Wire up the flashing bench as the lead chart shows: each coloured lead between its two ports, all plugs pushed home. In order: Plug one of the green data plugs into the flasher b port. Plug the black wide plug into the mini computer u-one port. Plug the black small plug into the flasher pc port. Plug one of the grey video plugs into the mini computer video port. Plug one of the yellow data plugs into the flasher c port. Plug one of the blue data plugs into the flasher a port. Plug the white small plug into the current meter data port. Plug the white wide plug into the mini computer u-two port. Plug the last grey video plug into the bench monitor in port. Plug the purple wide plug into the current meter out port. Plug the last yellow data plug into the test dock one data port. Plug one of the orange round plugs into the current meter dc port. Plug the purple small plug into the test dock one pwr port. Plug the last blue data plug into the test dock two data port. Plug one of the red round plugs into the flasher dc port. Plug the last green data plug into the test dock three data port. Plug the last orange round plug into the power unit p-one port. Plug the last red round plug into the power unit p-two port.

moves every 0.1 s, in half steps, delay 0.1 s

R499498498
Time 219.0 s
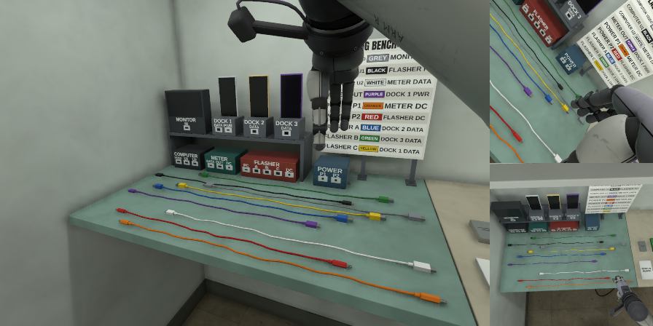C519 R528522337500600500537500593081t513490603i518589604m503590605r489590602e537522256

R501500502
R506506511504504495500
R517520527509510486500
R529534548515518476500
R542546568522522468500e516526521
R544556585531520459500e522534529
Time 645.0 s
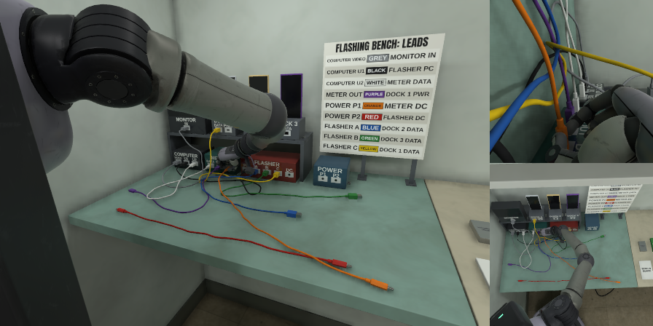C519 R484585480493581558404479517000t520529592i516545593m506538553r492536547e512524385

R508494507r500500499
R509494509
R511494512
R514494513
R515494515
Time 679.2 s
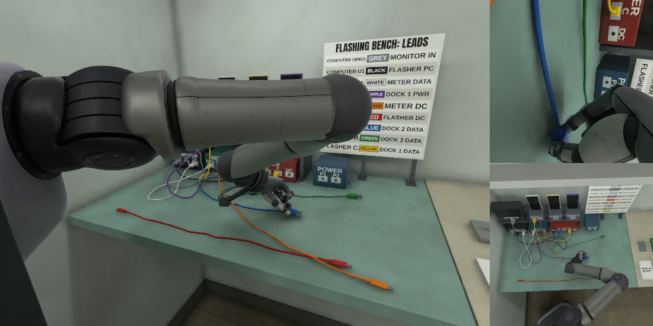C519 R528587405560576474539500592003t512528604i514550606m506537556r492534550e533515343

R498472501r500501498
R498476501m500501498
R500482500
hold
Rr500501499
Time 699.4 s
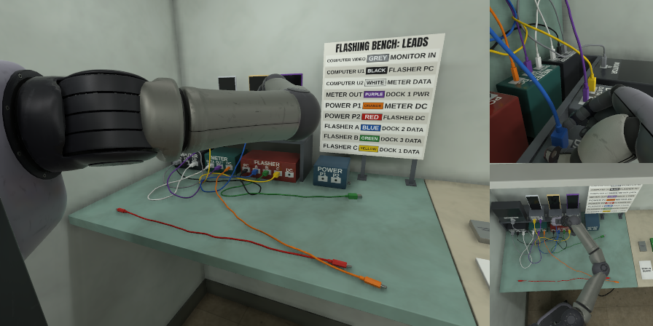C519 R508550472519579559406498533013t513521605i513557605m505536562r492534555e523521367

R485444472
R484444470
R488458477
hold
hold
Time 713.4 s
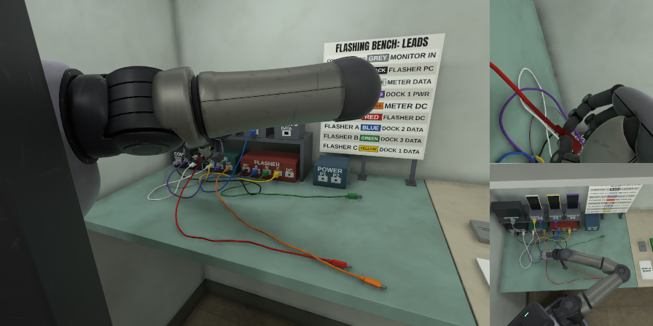C519 R471562430494588547407478529000t514529590i517546591m505537553r492536547e539509348

R631514448501512502500t502514493i503487491r500501499
R626528448502512504500t502515492i503486490
R621548450502510504500t502514493i503487491
R616562459501510502500t501509496i502491494m500501499
R612566489500508500500t501507497i502492495
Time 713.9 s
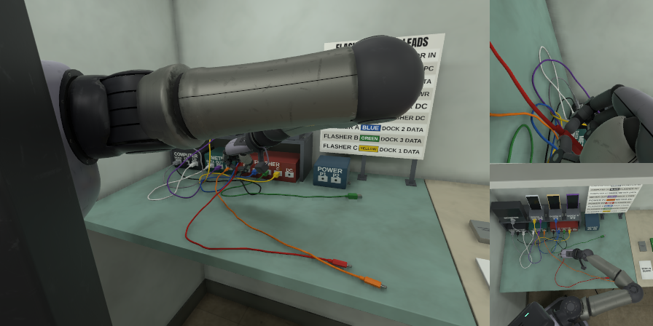C519 R498565420497587549410477537000t515529591i516546591m505537553r492537546e537507325

R607562523500508500500
R598546566
R585528598t501508496
R572516616
R559510618t502510495i496492495
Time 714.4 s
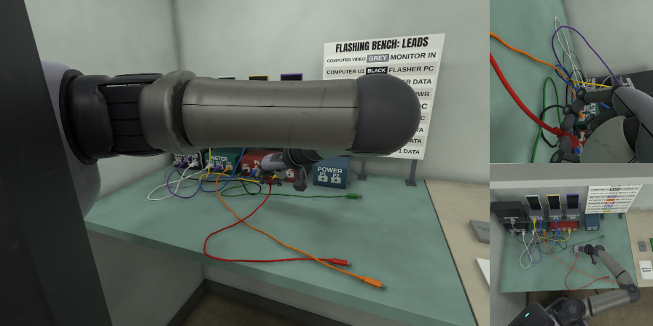C519 R519577426498587549412475541000t514529591i521545591m505538552r492537546e538516328

R548512604t503512494i497491494
R536514583t503514493i497489493
R522512551t503515491i498488491
Rt503516490i502486489
Rt502512493i502489493
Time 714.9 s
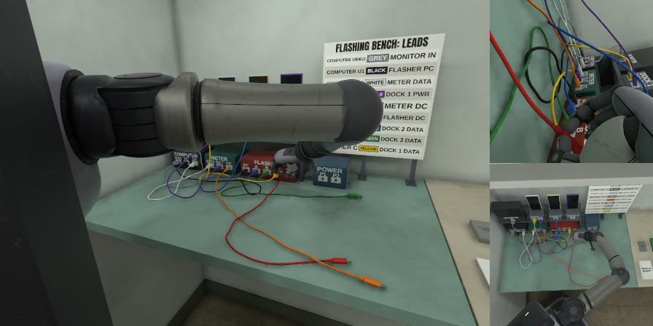C519 R529580445499587549412476541001t515529591i516546591m505538552r492537546e539518349

R498498501t502508496i501493496
hold
hold
Rt501508496
hold
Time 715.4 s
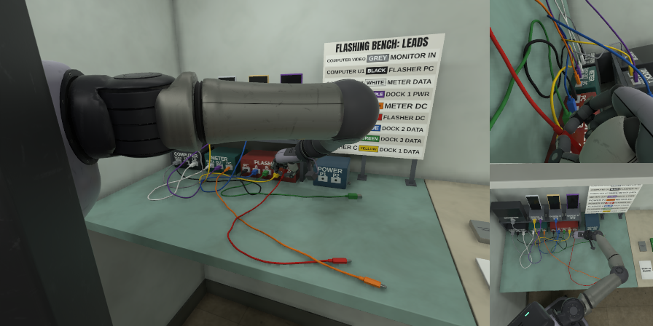C519 R530580446499587549412476541001t516529591i516546591m505538552r492537546e539518350

hold
R499510503493496504500
R504524507488492506500
R506538512481488510500
R509544518479486511500
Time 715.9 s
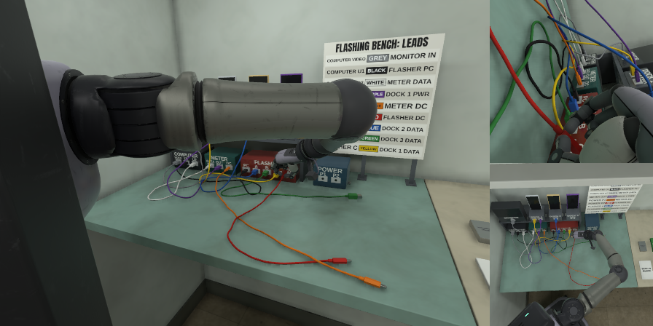C519 R530581446497589546412476540001t516529591i516546591m505538552r492537546e538518353

R511534526482488509500
R514520531
R509506527
hold
hold
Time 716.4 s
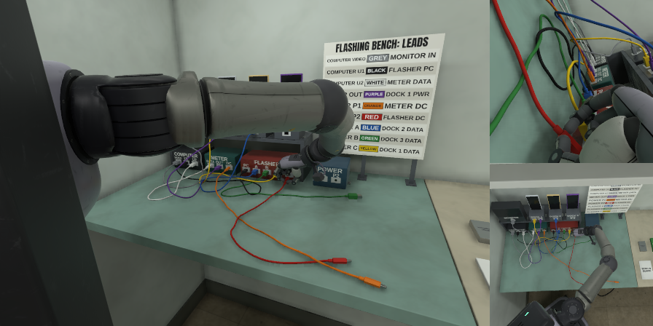C519 R532588451489593536410475537001t516529591i516546591m505538552r492537546e534518369

hold
hold
R503500501499494498500
R505500504500490500500
R504500507500490500500
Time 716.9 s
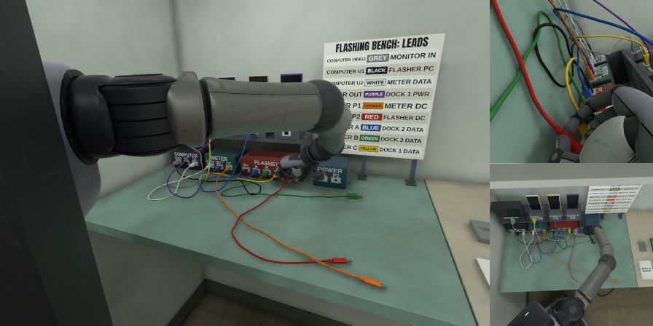C519 R532588452489593536410475536001t516529591i516546591m505538552r492537546e533518370

R503498510
R502496508
R502496508
R500492504
R502490504
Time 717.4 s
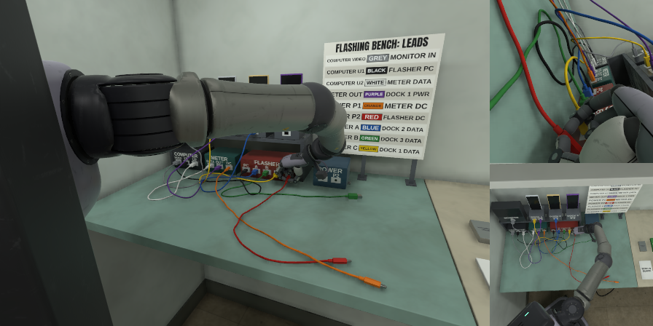C519 R533588453487593535409475532001t516529591i516546592m505538552r492537546e531519374

R501486502t500510495i501492495
R501486502t500511494i501490494
R499486503t500513493i502489493
R499488503t500514491i502488491
Rt500516490i501487490
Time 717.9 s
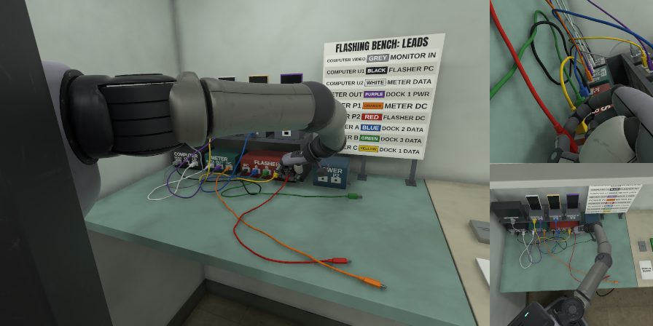C519 R534587454487593535409475532001t517528591i517546592m505538552r492537546e531519374

Rt500517490i502486490
R501494502
Ri502486490
hold
hold
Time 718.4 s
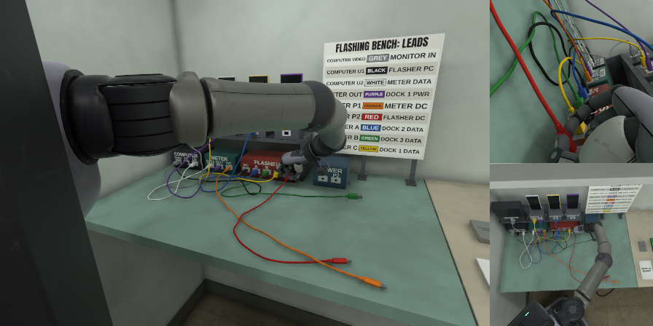C519 R533586454487593535409475532001t517528591i516546592m505538552r492537546e531519374

R499496503509500495500t501523483i504481484m500499501r500500501
R499496503516500492500t501524482i504480483
R499496503523500488500i505479482
R502494504525500487500
R502494504527500486500t501525481
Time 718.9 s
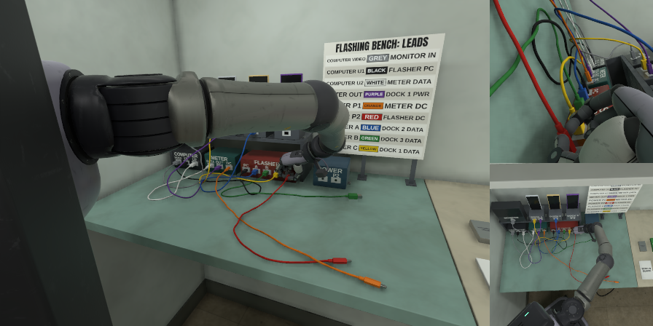C519 R533586454490591541408476531000t517529592i516546591m505537553r492537547e532518372

R503494505528502488500
R505494504528502488500
R505494504526502489500
hold
R504494503511502494500
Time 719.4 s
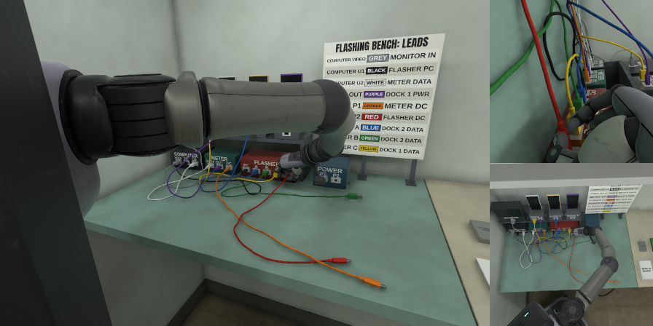C519 R533586455497583556406478526000t519529592i516546591m505537553r492537547e535518366

hold
R504496503
hold
hold
R509496504
R510496506t497523480
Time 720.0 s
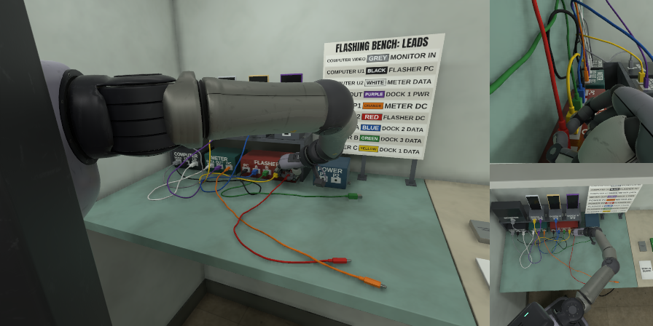C519 R533586455498581559406479526000t520530592i516546591m505537553r492537547e536518364

R514496509
R515496510
R515496512
R516496514
hold
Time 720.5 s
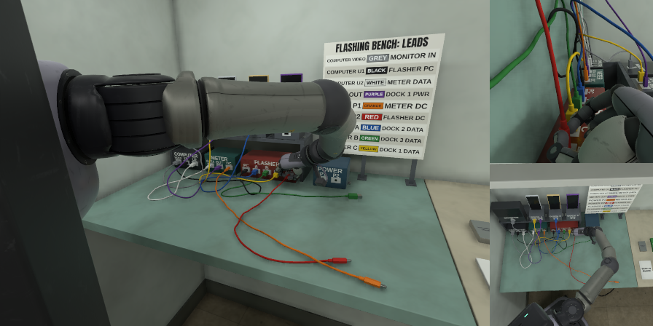C519 R534585455498581559406479525000t520531591i516547592m505537553r492537547e535518366

Rt496521483
hold
hold
R505496502t496519484i505479483
R502498499t494516487i504481486r500500499
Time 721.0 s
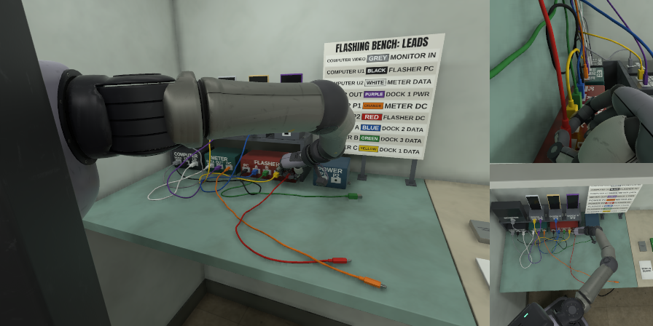C519 R535585456498581559406479525000t520531590i515547592m505537553r492537547e535518367

R499498494t493514489i503483488
R496498493t493513490i503485489
R496496493t493512491i502486490
Rt494512492i502487491
Rt495511493i502488492
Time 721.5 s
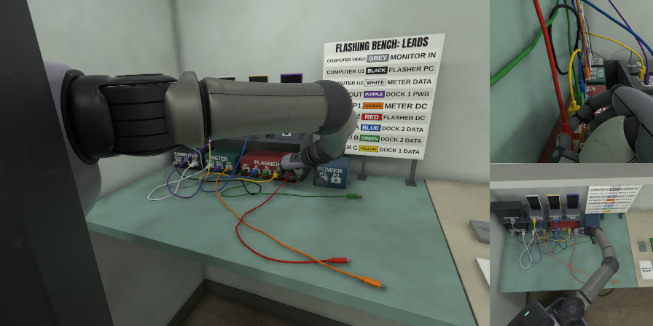C519 R535586455499581559406479526000t516530591i516546592m505537553r492537546e535518365

hold
Rt497511493
hold
R498494501t499517489i504484488r500499501
R499494503t501523484i505479482
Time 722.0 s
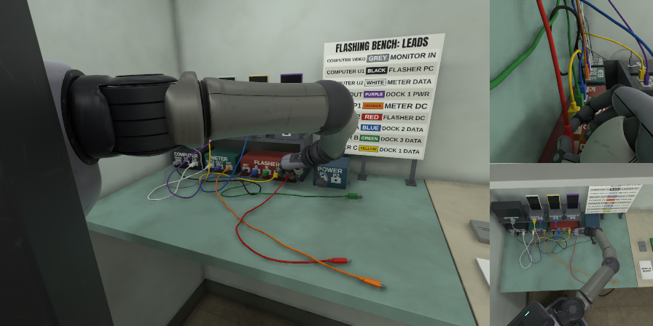C519 R535586455499581559406479526000t514529591i516546592m505537553r492537546e535518365

R501494506t501523483i505478481
R505494509
R506494511
R507494514r500501500
R510496515
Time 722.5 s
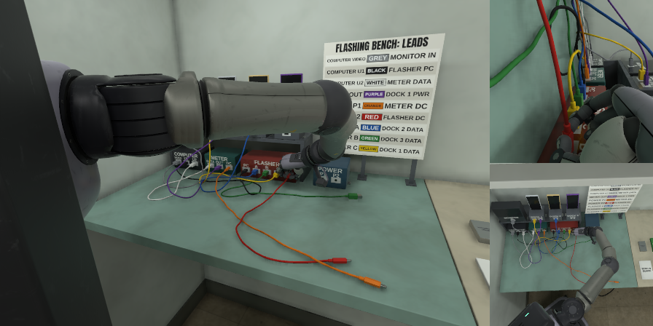C519 R535586455499581559406479526000t515529591i516546591m505537553r492536547e535518366

R511496517
R511496517t502523483i504479482
hold
hold
hold
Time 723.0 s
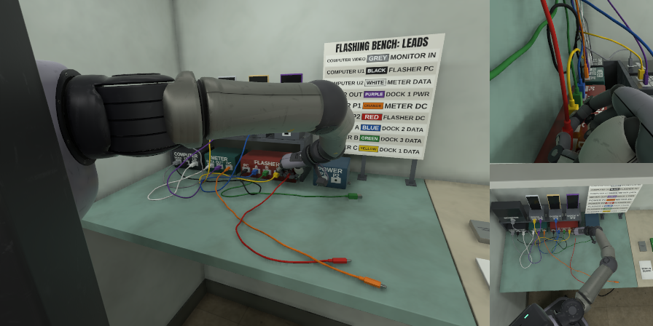C519 R535586456498580559406479525000t518530590i516546592m505537553r492537547e534519368

hold
hold
R505498506t499518488i504481486
R503498501t498516490i503483488
R500498496t498514492i503485490
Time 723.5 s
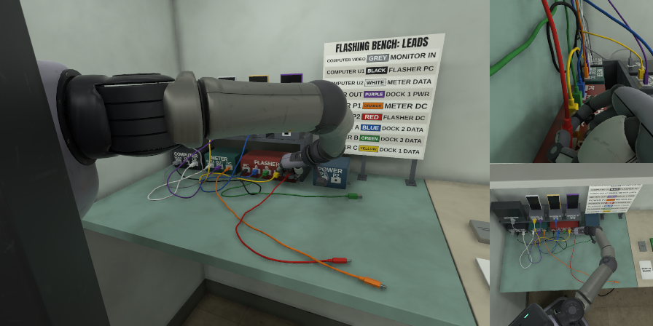C519 R535586456498580560405479525000t519531590i516547592m505537553r492537547e534519368

R495498491t498513493i503486491
R495498491t498512494i503487492
Rt498511494i503488492
hold
Rt499511494i503489493
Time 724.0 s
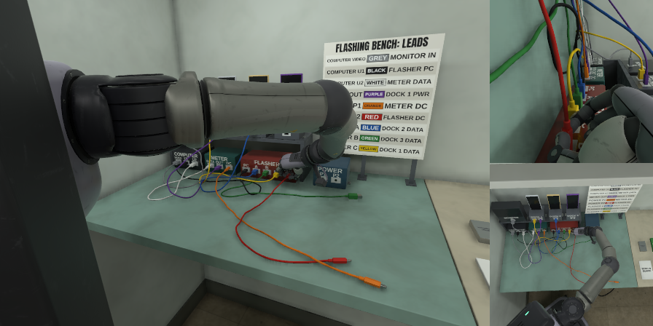C519 R535586456499580560406479526000t518530590i515547592m505537553r492537547e535518365

hold
Rt499510494i502489493
R501498497t500516489i504484488r500499500
R504498503t501522483i505479482
R505498506t502523483
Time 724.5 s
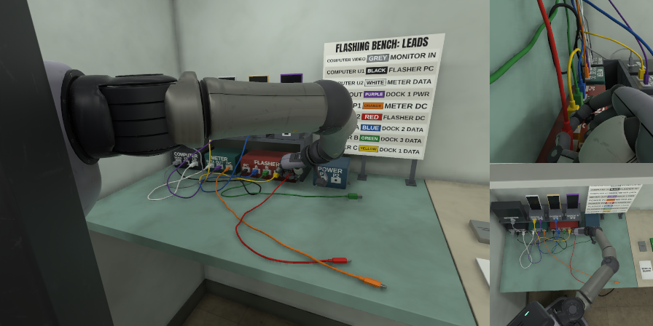C519 R535586456499580559406479526000t517530590i516546592m505537553r492536547e535518365

R509498509t502524483i505478482
R510498511t501523483
Ri505477481r500501500
R505498506
R502498499
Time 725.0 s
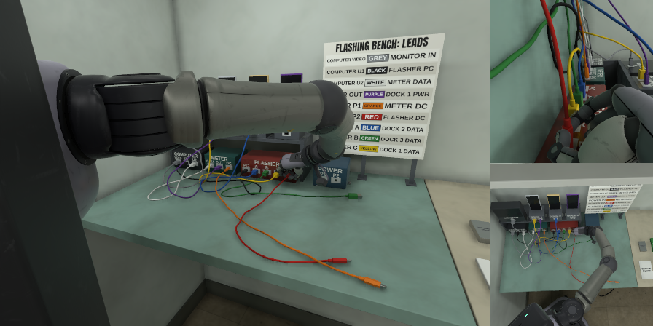C519 R535586456498580559405479525000t519532590i516547592m505537553r492536547e534519367

R499498498
hold
R499498498500500500500
hold
hold
hold
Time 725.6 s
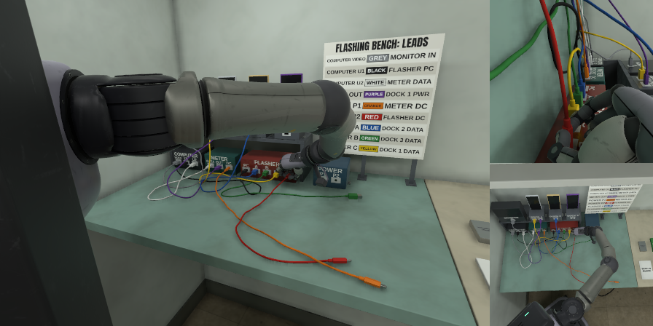C519 R535586456498580560406479526000t519532590i516547592m505537553r492537547e535518366

Rt500512493i503486492
Rt501500500i500499500
Rt500498500i500501500
Rt500497500i500503500
Rt500497499i500503499
Rt499494500i500507499m500499502r500499502
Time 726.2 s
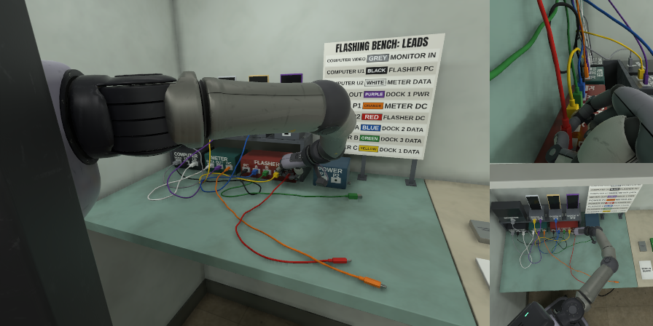C519 R535586456499580560406479526002t519529590i515550593m505537553r492537547e535518366

Rt497496500m500500505r500499504
Ri499503499m500499506r500499504
Rt497499500m500499506r500499505
Rm500500505r500499504
Rt498500500
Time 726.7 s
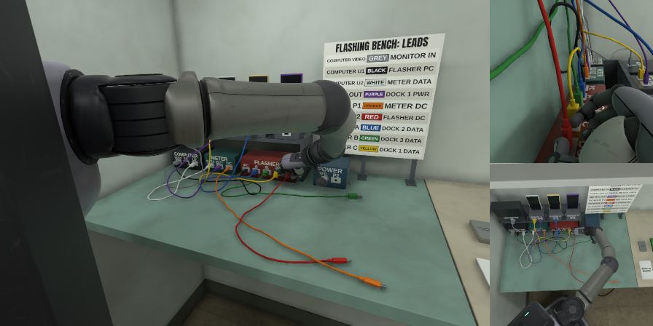C519 R535586456499580560406479526008t516525590i514555592m505536560r492535552e535518366

R499498498r500499502
hold
hold
R494480488
R486462473
R473444449
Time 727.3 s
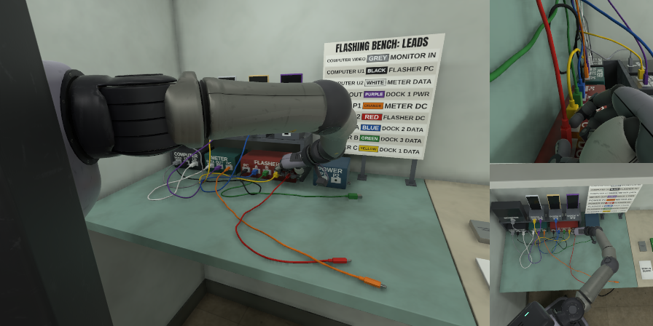C519 R535585455499580559406479526009t514525590i514555592m505537562r492534555e535518366

R463442425
R452450403e518498366
R445460391e508496369
R442470384
R441476382
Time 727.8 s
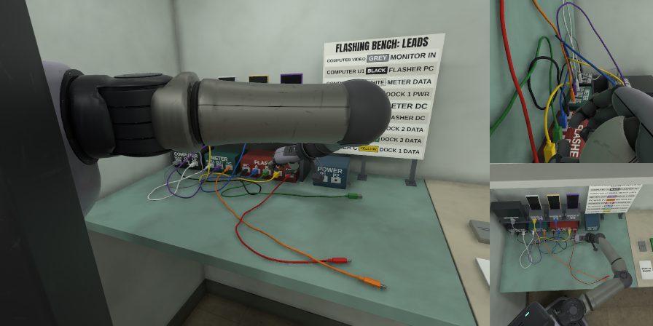C519 R527575439499580560406479526009t514525590i514555592m505537562r492534555e539518343

R442482384
R443484392
R452486408
R462490427
R474494455
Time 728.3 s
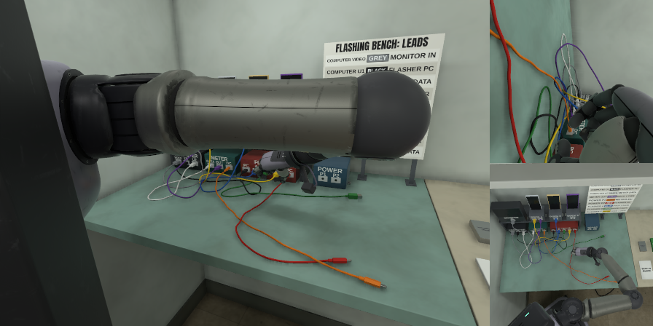C519 R517572417499580560406480526009t514525590i514555592m505537562r492534555e536515320

hold
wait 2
R498498501
hold
Rt500499502i500501502
Rt500494507i498508509
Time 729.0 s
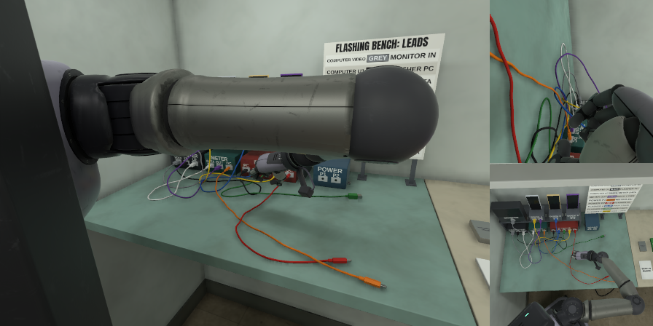C519 R515571413499580560406479526009t514525590i514555592m505537562r492534555e534513314

Rt500481514i498520514
Rt501474513i499529510
Rt499471506i500525503
Rt498481500
Rt498489498i500506499
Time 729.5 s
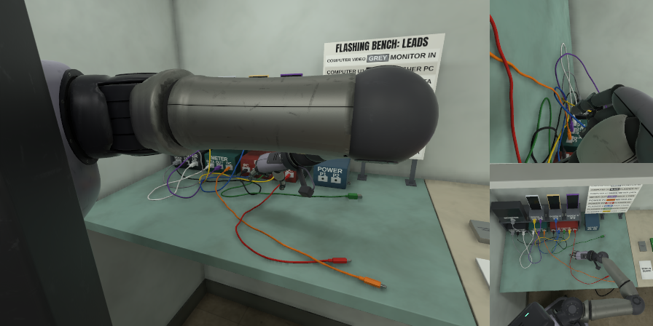C519 R515571413499580560406479526052t514496605i513585605m505537562r492534555e534513314

Rt499496499
hold
B499500502
B495500513
B488501530
B480501547
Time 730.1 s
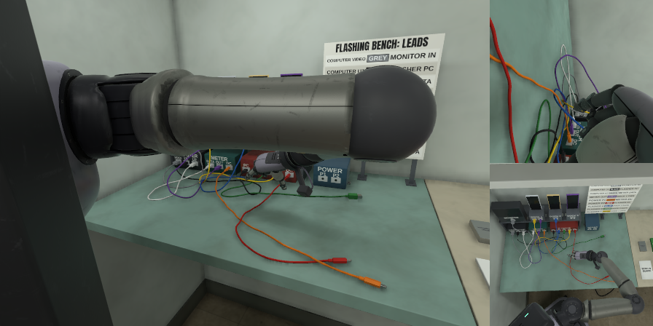C519 R513571414497580560405479524061t513490603i513589604m505537562r492534555e534513315

B474501559
B472500565
B473500564
B477500557
B482501543
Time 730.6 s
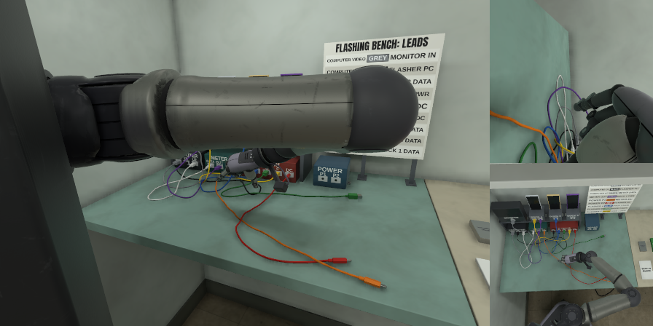C519 R494571415485580558402479503061t513490603i513589604m505537562r492534555e535513323

B490501525
hold
hold
hold
hold
